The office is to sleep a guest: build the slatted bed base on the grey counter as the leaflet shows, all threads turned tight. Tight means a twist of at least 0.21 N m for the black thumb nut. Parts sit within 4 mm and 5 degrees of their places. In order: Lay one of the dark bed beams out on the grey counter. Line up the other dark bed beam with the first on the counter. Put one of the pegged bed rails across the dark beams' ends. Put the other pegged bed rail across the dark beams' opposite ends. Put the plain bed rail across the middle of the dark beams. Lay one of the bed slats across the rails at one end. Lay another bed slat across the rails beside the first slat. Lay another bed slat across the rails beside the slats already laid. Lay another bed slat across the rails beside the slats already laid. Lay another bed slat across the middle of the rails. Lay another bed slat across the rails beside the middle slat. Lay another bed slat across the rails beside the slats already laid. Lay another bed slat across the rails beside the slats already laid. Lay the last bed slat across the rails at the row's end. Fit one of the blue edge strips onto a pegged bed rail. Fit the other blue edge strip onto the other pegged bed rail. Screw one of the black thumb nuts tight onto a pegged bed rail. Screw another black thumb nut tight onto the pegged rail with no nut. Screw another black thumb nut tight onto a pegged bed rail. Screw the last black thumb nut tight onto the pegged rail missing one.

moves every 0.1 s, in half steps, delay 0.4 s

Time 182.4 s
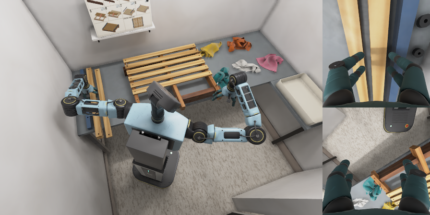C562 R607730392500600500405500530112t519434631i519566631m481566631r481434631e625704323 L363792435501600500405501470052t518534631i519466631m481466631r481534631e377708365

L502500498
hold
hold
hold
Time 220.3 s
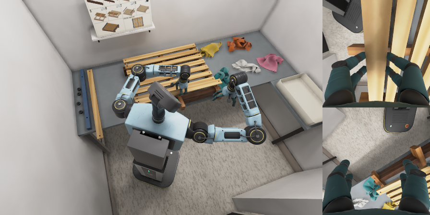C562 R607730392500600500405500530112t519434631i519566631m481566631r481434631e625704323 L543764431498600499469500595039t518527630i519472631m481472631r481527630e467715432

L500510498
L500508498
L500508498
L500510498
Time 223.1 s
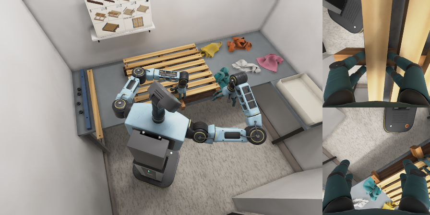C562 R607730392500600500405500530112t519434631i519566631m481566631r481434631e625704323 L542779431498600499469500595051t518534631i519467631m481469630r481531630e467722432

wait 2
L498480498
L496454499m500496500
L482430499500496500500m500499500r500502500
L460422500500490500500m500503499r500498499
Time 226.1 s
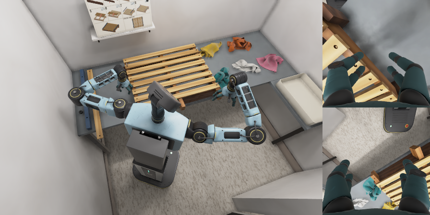C562 R607730392500600500405500530112t519434631i519566631m481566631r481434631e625704323 L433772436500600500405500530054t518535631i519465631m481465631r481535631e379715385

L361544490500466502500e500496443
L361546490502466502500
L363548491502464502500
L365550491500464502500
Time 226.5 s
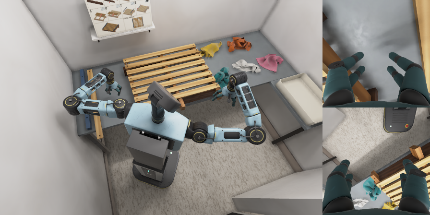C562 R607730392500600500405500530112t519434631i519566631m481566631r481434631e625704323 L411778435500600499400500510054t518535631i519465631m481465631r481535631e377714369

L367550491500466502500
L371548490500468502500e499508504
L390540492502472502500e499514506
L412534494502478502500e499510508
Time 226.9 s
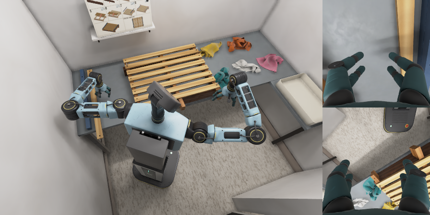C562 R607730392500600500405500530112t519434631i519566631m481566631r481434631e625704323 L388786434500600500400500491054t518535631i519465631m481465631r481535631e377713361

L447528496500486502500
L473522498
L492518499
hold
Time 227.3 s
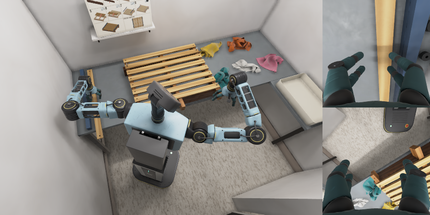C562 R607730392500600500405500530112t519434631i519566631m481566631r481434631e625704323 L370793433501600499403501475054t518535631i519465631m481465631r481535631e377714361

L500506498
hold
hold
hold
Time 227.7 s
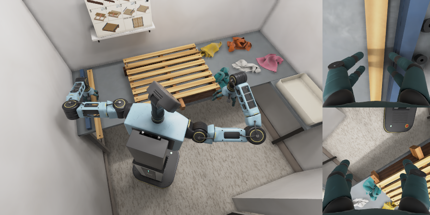C562 R607730392500600500405500530112t519434631i519566631m481566631r481434631e625704323 L364797433500600499405500469054t518535631i519465631m481465631r481535631e377715363

hold
hold
L502498500
L504498499
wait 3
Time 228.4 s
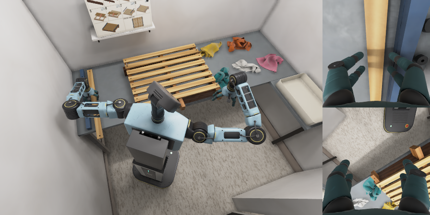C562 R607730392500600500405500530112t519434631i519566631m481566631r481434631e625704323 L364798433500600499405500469054t518535631i519465631m481465631r481535631e377715363

hold
L500514498
L501528496
L501540496
L502540498
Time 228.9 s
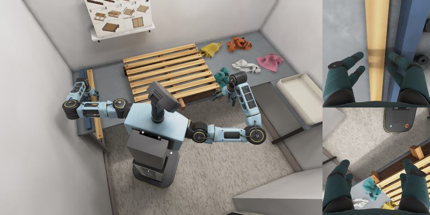C562 R607730392500600500405500530112t519434631i519566631m481566631r481434631e625704323 L364798433500600499405500469054t518535631i519465631m481465631r481535631e377715363

L500528498
hold
hold
Lt500495501i500506501m500505500r500495500
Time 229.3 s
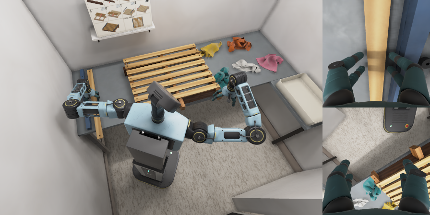C562 R607730392500600500405500530112t519434631i519566631m481566631r481434631e625704323 L364802432500600499405500469054t518535631i519465631m481465631r481535631e377715364

Li500510501
Lt500495500i500505500m500505500r500495500
Lt500495500i500506500m500505500r500495500
Lt500499500i500501500m500505500r500495500
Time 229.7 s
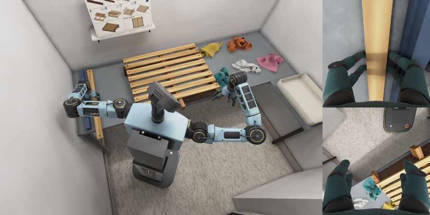C562 R607730392500600500405500530112t519434631i519566631m481566631r481434631e625704323 L364805432500600499405500469053t518534631i519465631m481465631r481534631e377715366

Lt500494499i500511498m500509498r500491498
Lt500483494i500528490m500526491r500474491
Lt500473490i500540481m500538482r500461482
Lt500475491i500538482m500536484r500463484
Lt500478492i500535484m500534485r500466485
